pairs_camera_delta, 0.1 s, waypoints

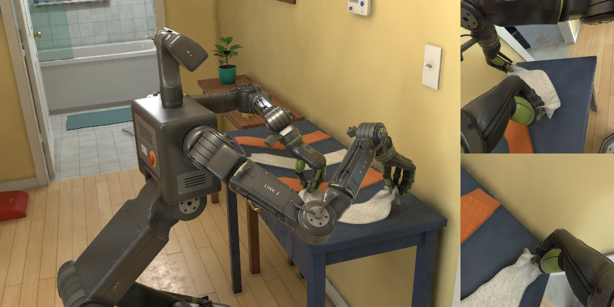R 472 101 1507, 7 92 39, 89 -23 39, 0, tips 16 41 124, 22 53 126, 4 49 126, -12 47 121, -28 50 110. L 238 102 1536, 7 93 36, -88 -11 46, 0, tips 16 -31 124, 21 -46 124, 4 -45 124, -12 -47 122, -28 -49 109. Base. Camera 896, -5 -92 -38

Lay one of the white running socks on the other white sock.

R: position x=-12 y=-67 z=+9 rotation rx=+0.3 ry=+0.0 rz=+0.0 grip=+1 thumb thumb_x=+6 thumb_y=+43 thumb_z=-27 index index_x=-5 index_y=-30 index_z=-16 middle middle_x=+1 middle_y=-14 middle_z=-8 ring ring_x=+0 ring_y=+0 ring_z=+0 little little_x=+0 little_y=+0 little_z=+0 | L: position x=-13 y=-66 z=+8 rotation rx=+0.1 ry=-0.4 rz=+0.1 thumb thumb_x=+5 thumb_y=-43 thumb_z=-23 index index_x=-3 index_y=+22 index_z=-13 middle middle_x=+1 middle_y=+10 middle_z=-6 ring ring_x=+0 ring_y=+0 ring_z=+0 little little_x=+0 little_y=+0 little_z=+0 | base forward=+0 left=+0 turn_left=+0.0
